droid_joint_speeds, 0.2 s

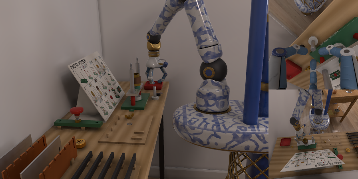R joints 27 14 -19 120 7 46 -65, 334 -262 894, 1 -1 -100, 97 26 1, 32, tips 0 -24 133, 20 12 133, -20 12 132. Torso joints 461. Base. Camera 207 1108 1273, 17 -94 -29, -99 -16 -5

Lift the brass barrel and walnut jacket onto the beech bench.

[0.00, -0.28, 0.07, -0.18, -0.16, 0.42, -0.42, 0.73, 0.000, -0.007, 0.000, 0.009, 0.001, 0.000, -0.007, 0.001, 0.000, 0.000, 0.000, 0.000, 0.00]
